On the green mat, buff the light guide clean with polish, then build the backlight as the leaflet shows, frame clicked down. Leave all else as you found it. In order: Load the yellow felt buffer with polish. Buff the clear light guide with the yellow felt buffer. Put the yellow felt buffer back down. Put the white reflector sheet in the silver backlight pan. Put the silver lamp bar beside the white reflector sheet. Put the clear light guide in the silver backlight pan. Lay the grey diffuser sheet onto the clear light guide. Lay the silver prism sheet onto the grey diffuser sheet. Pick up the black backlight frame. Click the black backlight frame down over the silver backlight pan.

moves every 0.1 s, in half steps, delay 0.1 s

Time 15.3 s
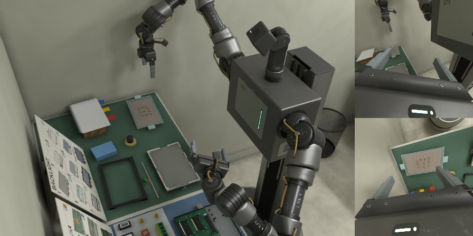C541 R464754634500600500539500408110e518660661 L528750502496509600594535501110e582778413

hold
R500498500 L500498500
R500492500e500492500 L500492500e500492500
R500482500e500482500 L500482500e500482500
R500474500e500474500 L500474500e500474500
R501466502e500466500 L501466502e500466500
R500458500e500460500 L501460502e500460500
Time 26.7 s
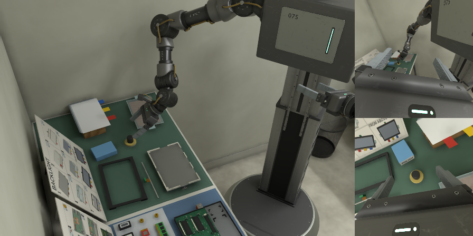C541 R448788568428568486480500598110e485693628 L603675494438509578575535556110e699703454

R500500500
hold
R498500501500500500487
R500502500
R499506498500500500483
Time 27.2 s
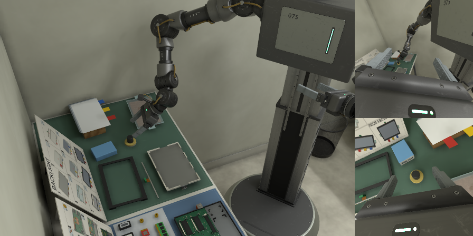C541 R448788568428568486480500598093e485693628 L603675494438509578575535556110e699703454

R499508498
R497506500500500500482
R497506500
R498506501500500500489
R500504500
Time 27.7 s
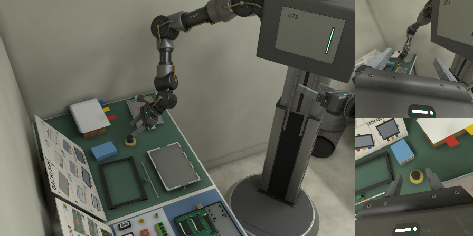C541 R447790568428568486480500598054e486695628 L603675494438509578575535556110e699703454

R500502500500500500493
R499502498
hold
R498500501
hold
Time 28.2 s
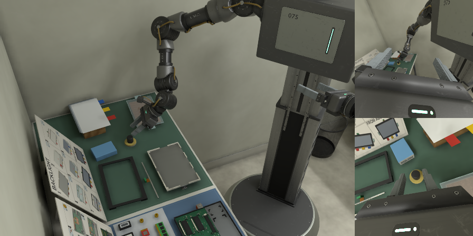C541 R447791567428568486480500598044e486695627 L603675494438509578575535556110e699703454

hold
R500500500
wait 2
R497510500
R494522499
R489536498
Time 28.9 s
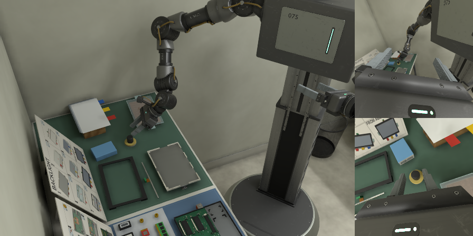C541 R447791568428568486480500598044e486696627 L603675494438509578575535556110e699703454

R485544496
R485544496500502500500
R488538497
R493524498
R497514500
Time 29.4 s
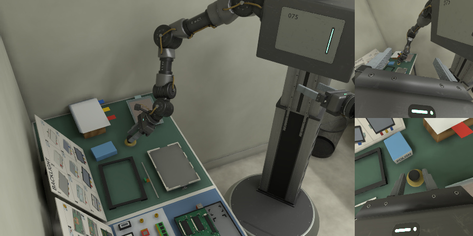C541 R443802567428568486481500598044e489703622 L603675494438509578575535556110e699703454

hold
R498502501
hold
R500500500500500500460
R500498500500500500460
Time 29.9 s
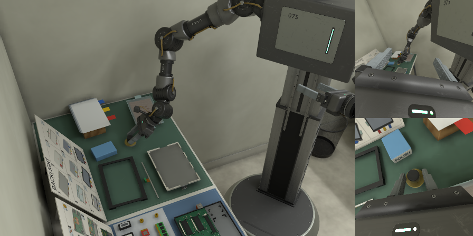C541 R443804567428568486481500598044e490705621 L603675494438509578575535556110e699703454

R500498500500500500460
R500498500500500500469
R500500500
hold
hold
hold
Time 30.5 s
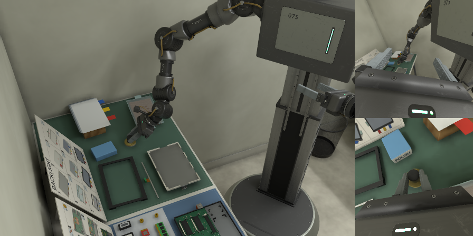C541 R443804567428568486481500598028e490704621 L603675494438509578575535556110e699703454

R499488498
R494476495
R475460486
R455450473500498500500
R432446459
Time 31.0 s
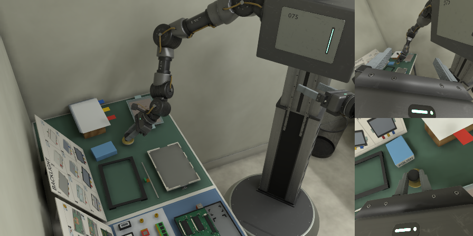C541 R439798565428568486481500598028e488702622 L603675495438509578575535556110e699703454

R420450450500498500500
R417466449500498500500
R423486453
R440508463499498498500
R455520473500498500500
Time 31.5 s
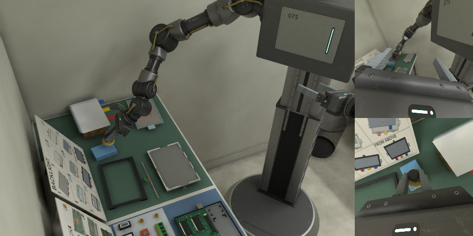C541 R419789553428568485479500598028e485699614 L603675494438509578575535556110e699703454

R478524487
R495520496
R501512502
hold
hold
